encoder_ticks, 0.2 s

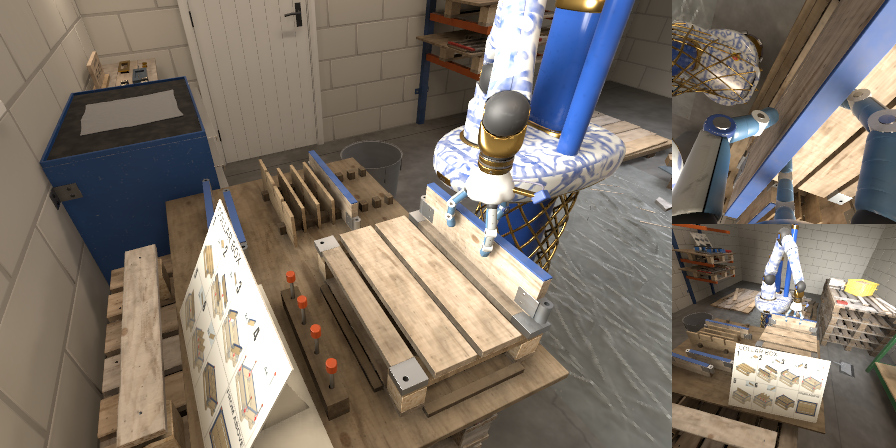R joints -45 25 3 120 0 37 48, 317 289 319, -3 0 -100, 100 0 -3, 75, tips 0 -15 145, 51 32 147, -52 32 147. Torso joints 585. Base. Camera 816 759 823, -28 -75 -60, -92 38 -4
1535,2329,2082,3412,2045,2464,2593,75,0,-15,145,51,32,147,-52,32,147,585,0,0,2048

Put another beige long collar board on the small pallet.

1535,2329,2082,3412,2044,2463,2593,83,0,-18,146,57,33,147,-57,32,147,585,0,0,2048
